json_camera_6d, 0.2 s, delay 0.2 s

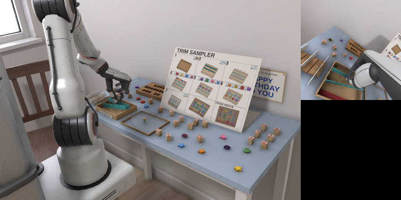R -157 -1 1358, 5 92 40, 77 -29 57, 0, tips 22 58 176, 23 76 178, 9 65 89, -14 60 80, -31 59 72. Base. Camera 623, -8 -90 -43
{"arm": {"position": [-0.157, -0.001, 1.358], "rotation": [-0.634, -0.280, 0.720, 0.772, -0.286, 0.568], "gripper": 0.000, "thumb": [0.022, 0.058, 0.176], "index": [0.023, 0.076, 0.178], "middle": [0.009, 0.065, 0.089], "ring": [-0.014, 0.060, 0.080], "little": [-0.031, 0.059, 0.072]}, "base": [0.000, 0.000, 0.000]}

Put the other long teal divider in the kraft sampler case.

{"arm": {"position": [-0.158, 0.001, 1.358], "rotation": [-0.635, -0.286, 0.718, 0.769, -0.327, 0.549], "gripper": 0.000, "thumb": [0.023, 0.066, 0.174], "index": [0.025, 0.068, 0.175], "middle": [0.009, 0.064, 0.089], "ring": [-0.014, 0.061, 0.079], "little": [-0.030, 0.059, 0.073]}, "base": [0.000, 0.000, 0.000]}
